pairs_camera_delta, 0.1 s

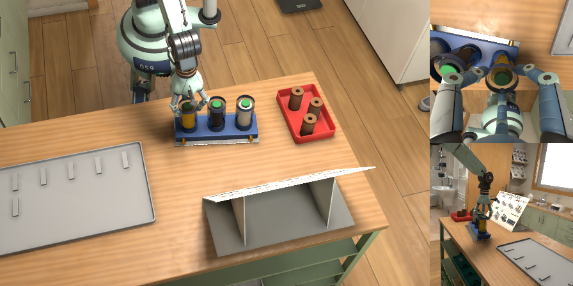R -83 -119 1446, -1 57 82, -96 -23 14, 52, tips 0 -34 147, 31 17 147, -27 18 147. Base. Camera 1276, 1 -56 -83

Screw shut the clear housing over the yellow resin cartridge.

position x=+0 y=-2 z=-3 rotation rx=+0.1 ry=+0.2 rz=+0.4 grip=+5 thumb thumb_x=+0 thumb_y=-4 thumb_z=+0 index index_x=+3 index_y=+2 index_z=+0 middle middle_x=-3 middle_y=+2 middle_z=+0 | base forward=+0 left=+0 turn_left=+0.0
